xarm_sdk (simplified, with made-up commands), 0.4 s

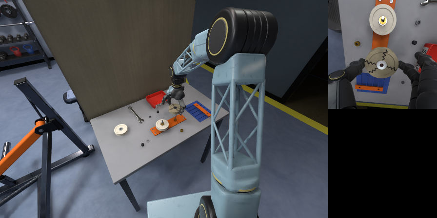R 714 5 129, 0 0 -100, 86 50 0, 83, tips 0 -56 176, 30 95 176, 0 50 178, -30 95 176. Camera 19 191 788, 72 -11 -69, -15 -99 0
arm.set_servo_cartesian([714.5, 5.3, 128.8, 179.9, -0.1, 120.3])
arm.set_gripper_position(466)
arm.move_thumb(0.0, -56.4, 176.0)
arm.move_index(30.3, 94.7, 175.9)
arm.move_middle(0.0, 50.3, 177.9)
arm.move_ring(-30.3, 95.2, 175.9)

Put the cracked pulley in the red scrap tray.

arm.set_servo_cartesian([812.1, 40.9, 114.2, 180.4, -0.4, 154.2])
arm.set_gripper_position(383)
arm.move_thumb(0.0, -34.4, 174.0)
arm.move_index(30.3, 94.3, 175.8)
arm.move_middle(0.0, 18.4, 171.9)
arm.move_ring(-30.3, 94.8, 176.1)
